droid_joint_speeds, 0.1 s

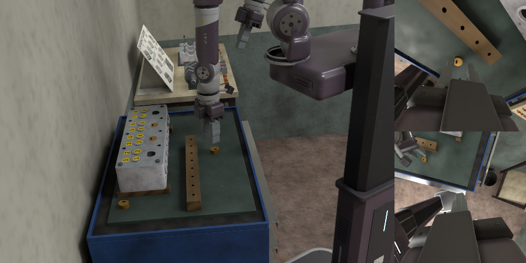R joints -43 16 28 96 37 28 -76, 343 158 273, 2 40 -92, 100 -4 0, 0. L joints 61 6 78 93 -21 3 53, 170 393 72, -1 2 -100, 100 4 -1, 36. Torso joints 959. Base. Camera -854 950 736, 78 -39 -48, -48 -87 -8

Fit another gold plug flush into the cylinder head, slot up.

[0.01, -0.02, 0.01, 0.01, 0.01, 0.00, -0.02, 1.00, 0.02, -0.02, 0.34, -0.33, -0.07, 0.00, 0.04, 0.62, 0.000, 0.000, 0.000, 0.00]
